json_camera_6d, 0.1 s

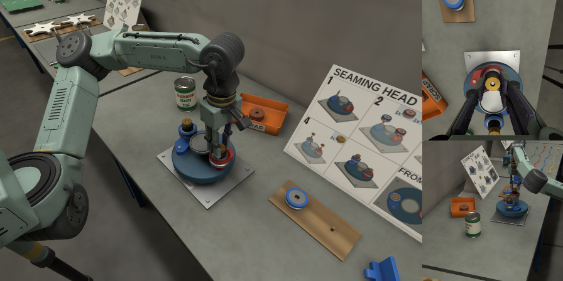R 23 13 613, 1 70 72, -77 46 -44, 28. Base. Camera 596, -2 -70 -72
{"arm": {"position": [0.023, 0.013, 0.613], "rotation": [0.637, 0.548, -0.542, -0.771, 0.461, -0.440], "gripper": 0.028}, "base": [0.000, 0.000, 0.000]}

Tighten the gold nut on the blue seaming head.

{"arm": {"position": [0.023, 0.013, 0.613], "rotation": [0.575, 0.582, -0.575, -0.818, 0.417, -0.396], "gripper": 0.017}, "base": [0.000, 0.000, 0.000]}
